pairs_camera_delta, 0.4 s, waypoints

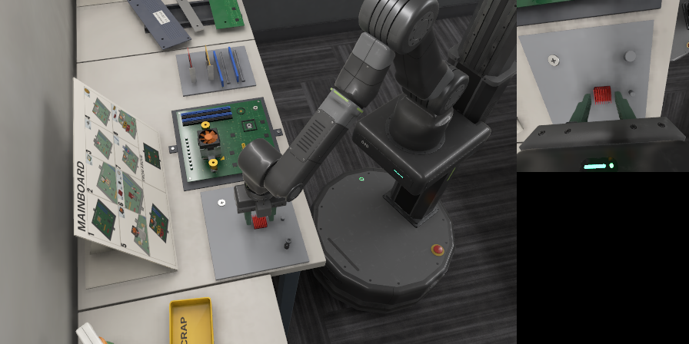R 3 108 1158, -1 57 82, 98 -16 12, 44. Base. Camera 1882, 1 -58 -82

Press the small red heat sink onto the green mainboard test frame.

position x=+1 y=+5 z=+8 rotation rx=-0.1 ry=+0.0 rz=+0.1 grip=-19 | base forward=+0 left=+0 turn_left=+0.0
